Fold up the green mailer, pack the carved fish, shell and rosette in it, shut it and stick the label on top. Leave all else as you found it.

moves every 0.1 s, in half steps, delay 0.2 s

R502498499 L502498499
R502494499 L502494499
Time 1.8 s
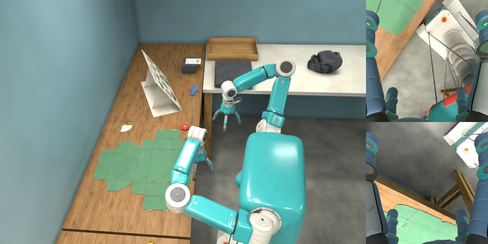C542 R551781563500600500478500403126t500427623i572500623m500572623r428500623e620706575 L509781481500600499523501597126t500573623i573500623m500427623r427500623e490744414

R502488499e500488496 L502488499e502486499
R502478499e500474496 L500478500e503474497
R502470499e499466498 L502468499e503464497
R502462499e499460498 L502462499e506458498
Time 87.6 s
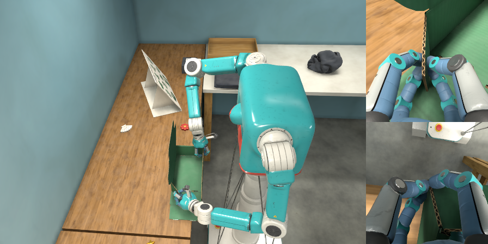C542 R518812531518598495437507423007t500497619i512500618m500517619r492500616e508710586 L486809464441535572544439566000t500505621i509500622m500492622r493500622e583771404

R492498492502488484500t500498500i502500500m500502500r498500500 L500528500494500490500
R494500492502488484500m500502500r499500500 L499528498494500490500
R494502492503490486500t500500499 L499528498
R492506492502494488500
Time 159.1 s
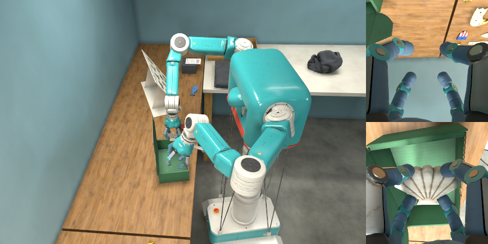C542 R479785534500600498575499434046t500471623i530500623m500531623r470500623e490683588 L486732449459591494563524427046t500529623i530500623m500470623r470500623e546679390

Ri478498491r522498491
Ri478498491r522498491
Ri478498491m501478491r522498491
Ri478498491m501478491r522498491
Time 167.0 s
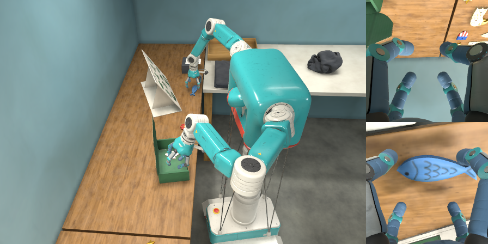C542 R506810688499600499416499445089t500449623i552500623m500551623r449500623e538694667 L487732449459591494563524426046t500529623i530500623m500470623r470500623e546679390

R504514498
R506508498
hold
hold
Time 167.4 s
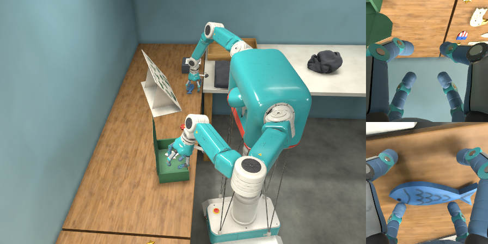C542 R506813688498600501416498445089t500449623i552500623m500551623r448500622e537697667 L487732448459591494563524427046t500529623i530500623m500470623r470500623e546679390

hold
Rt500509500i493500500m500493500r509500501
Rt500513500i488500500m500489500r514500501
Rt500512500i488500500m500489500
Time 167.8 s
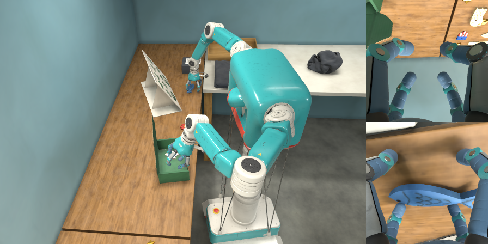C542 R506813689497600501416498445087t500450623i551500623m500550624r448500622e537697667 L487732448459591494563524427046t500529623i530500623m500470623r470500623e546679390

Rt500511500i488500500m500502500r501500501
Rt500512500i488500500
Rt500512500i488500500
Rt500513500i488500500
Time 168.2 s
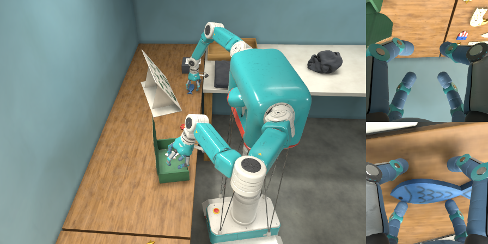C542 R506813689497600501416498445068t500466623i536500623m500547624r451500622e538697667 L487732448459591494563524427046t500529623i530500623m500470623r470500623e546679390

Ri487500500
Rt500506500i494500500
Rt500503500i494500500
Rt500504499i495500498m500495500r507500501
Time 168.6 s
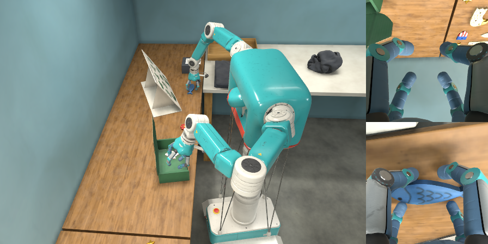C542 R506813689497600501416498445056t500479623i523500624m500549624r450500622e538697667 L487732448459591494563524427046t500529623i530500623m500470623r470500623e546679390

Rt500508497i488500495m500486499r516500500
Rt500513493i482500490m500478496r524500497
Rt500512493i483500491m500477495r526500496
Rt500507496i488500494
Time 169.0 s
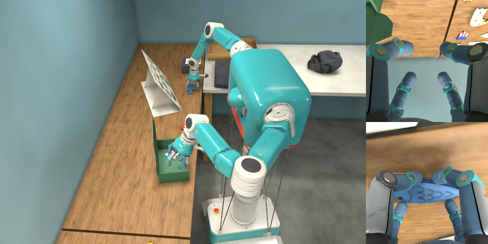C542 R506813689497600501416498445038t500487620i513500620m500539623r456500622e538697667 L487732449459591494563524427046t500529623i530500623m500470623r470500623e546679390

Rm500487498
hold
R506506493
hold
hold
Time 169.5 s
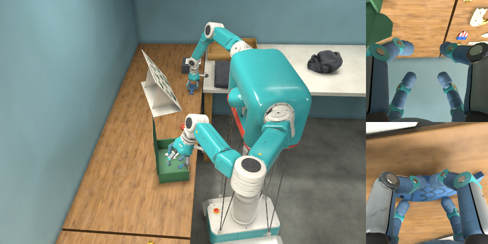C542 R506813689497600501416498446034t500489619i513500620m500537622r456500622e538697667 L487732449459591494563524427046t500529623i530500623m500470623r470500623e546679390

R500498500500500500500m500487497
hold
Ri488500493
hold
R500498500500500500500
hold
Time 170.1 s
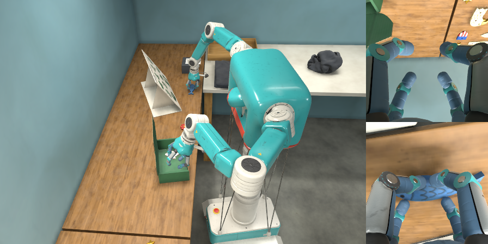C542 R506813689496600501416498446034t500489619i513500620m500537622r456500622e538697667 L487732449459591494563524427046t500529623i530500623m500470623r470500623e546679390

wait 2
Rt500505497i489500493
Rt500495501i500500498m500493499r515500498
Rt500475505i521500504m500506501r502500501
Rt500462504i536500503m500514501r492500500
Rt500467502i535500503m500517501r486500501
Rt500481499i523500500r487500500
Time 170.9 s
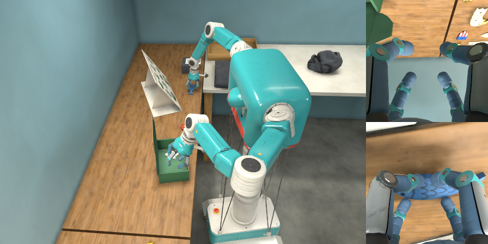C542 R505813689496600501416498446049t500475623i523500622m500538623r461500623e538697667 L487732449459591494563524427046t500529623i530500623m500470623r470500623e546679390

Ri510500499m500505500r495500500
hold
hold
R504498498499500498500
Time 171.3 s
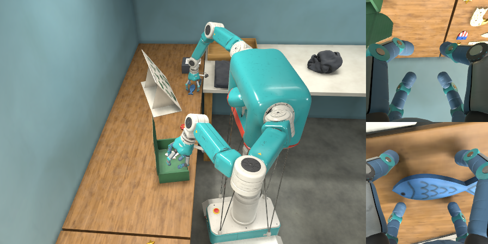C542 R505813689497600501416498446090t500449623i551500623m500552623r448500623e538697667 L487732449459591494563524427046t500529623i530500623m500470623r470500623e546679390

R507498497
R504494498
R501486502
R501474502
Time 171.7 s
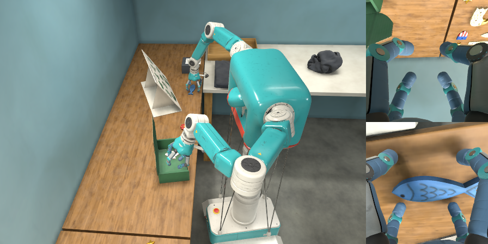C542 R506813689497600501416498446090t500449623i552500623m500552623r448500623e538697667 L487732449459591494563524426046t500529623i530500623m500470623r470500623e546679390

R503462501
R511450500
R519438499
R528426499499500498500
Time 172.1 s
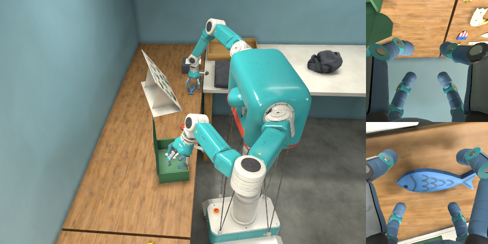C542 R507805689497600501416498446090t500449623i552500623m500552623r448500623e541690668 L486732449459591494563524427046t500529623i530500623m500470623r470500623e546679390

R532426500497498497500
R523452499
R508484499499500498500
hold
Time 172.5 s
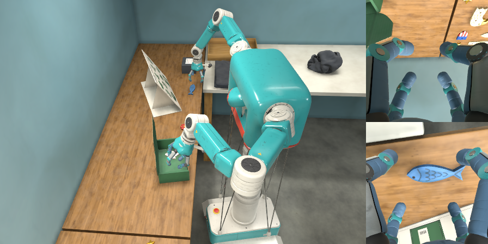C542 R513791689499600500417499445090t500449623i552500623m500552623r448500623e550679670 L487732449459591494563524427046t500529623i530500623m500470623r470500623e546679390

hold
hold
hold
R478522505500496500500
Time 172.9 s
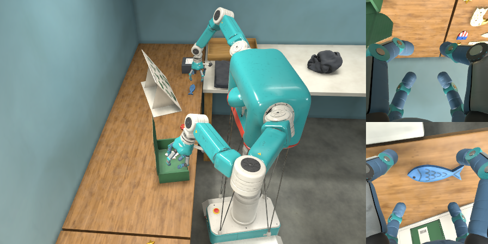C542 R512791689499600500417499445090t500449623i552500623m500552623r448500623e550679670 L487732449459591494563524426046t500529623i530500623m500470623r470500623e546679390

R456548510500494500500
R456558508500494500500
R466556508500494500500e453558487
R481552506e462550486
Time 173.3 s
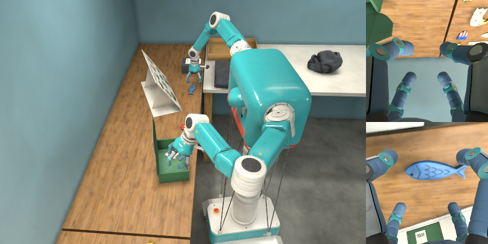C542 R505800690499600499418499442090t500449623i552500623m500552623r448500623e542687669 L486732449459591494563524426046t500529623i530500623m500470623r470500623e546679390

R493548503e476548488
R498542501
R500532500
R502518499
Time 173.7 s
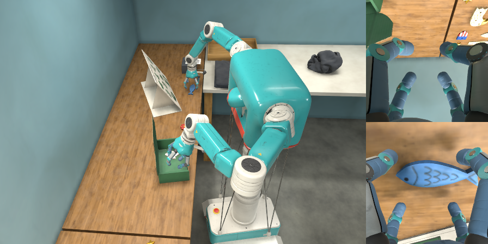C542 R502811691499600499419499441090t500449623i552500623m500552623r448500623e536698666 L486732449459591494563524427046t500529623i530500623m500470623r470500623e546679390

hold
hold
hold
hold
hold
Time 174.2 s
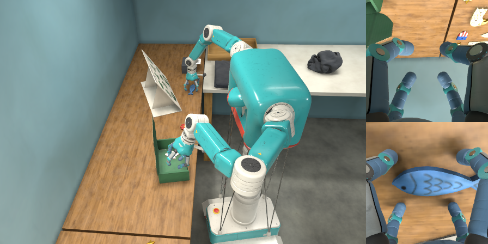C542 R502814691499600499419499441090t500449623i552500623m500552623r448500623e536701666 L487732449459591494563524426046t500529623i530500623m500470623r470500623e546679390

R501496502
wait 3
Rt500509500i492500500m500492500r508500500
Rt500513500i488500500m500488500r512500500
Ri488500500m500488500r512500500
Rt500511500i488500500m500488500r512500500
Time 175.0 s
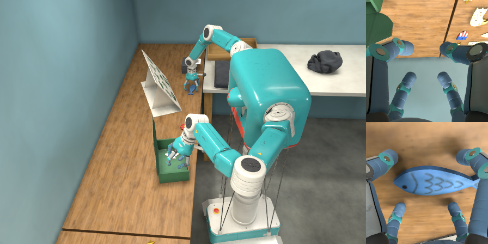C542 R502814691499600499419499441082t500453623i548500623m500548623r451500623e536701666 L487732449459591494563524426046t500529623i530500623m500470623r470500623e546679390

Rt500511500i488500500m500488500r512500500
Rt500512500i488500500m500488500r512500500
Rt500512500i488500500m500487500r512500500
Rt500511500i488500500m500487500r512500500
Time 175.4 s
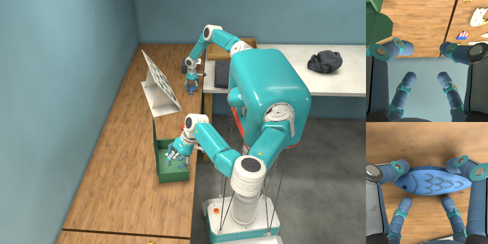C542 R502814691499600499419499441053t500468623i534500623m500534623r465500623e536701666 L487732449459591494563524426046t500529623i530500623m500470623r470500623e546679390

Rt500503499i495500498m500494498r505500498
Rt500508495i486500494m500486493r514500494
Rt500514493i478500490m500478489r522500490
Rt500515493i477500490m500477490
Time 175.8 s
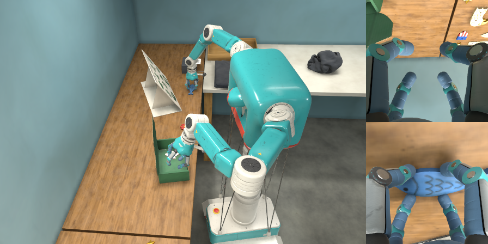C542 R502814691499600499419499441045t500472624i530500624m500530625r469500624e536701666 L487732449459591494563524427046t500529623i530500623m500470623r470500623e546679390

Ri478500491m500478491
hold
hold
R500472500
R501444497
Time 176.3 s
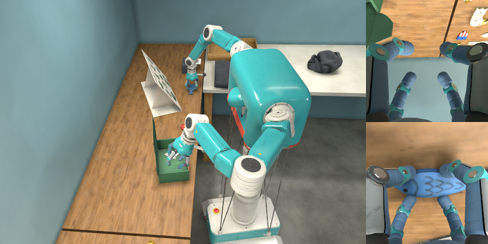C542 R502814691499600499419499441043t500473623i529500623m500529623r470500623e536701666 L487732449459591494563524426046t500529623i530500623m500470623r470500623e546679390

R499428487500502500500
R498428470500506500500
R495444441500514500500
R492462412500520500500
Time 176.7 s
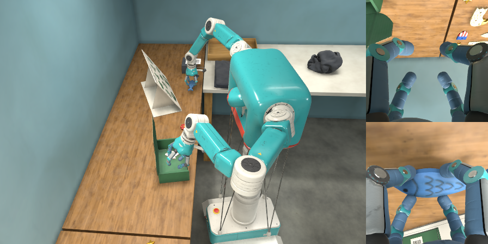C542 R502800688499600500418499442043t500473623i529500623m500529623r470500623e540688668 L487732449459591494563524427046t500529623i530500623m500470623r470500623e546679390

R486472393498524501500
R486478384498526501500
R488482384500526500500
R487482382500526500500
